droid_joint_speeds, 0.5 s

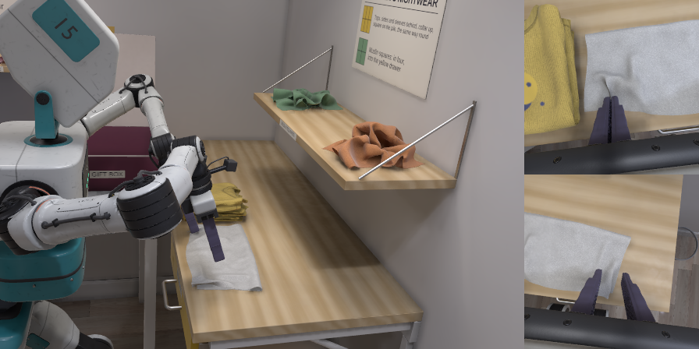R joints 120 41 -101 119 -84 83 -103, 440 -144 896, 30 0 -95, 0 -100 0, 37. L joints 117 36 -112 126 -96 72 -90, 425 120 820, 34 0 -94, 0 -100 0, 2. Torso joints 207. Base. Camera 218 -1171 1504, 27 89 -36, 96 -26 9

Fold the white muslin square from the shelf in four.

[0.00, 0.00, 0.00, 0.00, 0.00, 0.00, 0.00, 0.71, 0.00, 0.08, -0.02, 0.03, -0.01, 0.00, -0.05, 0.76, 0.000, 0.000, 0.000, 0.000]
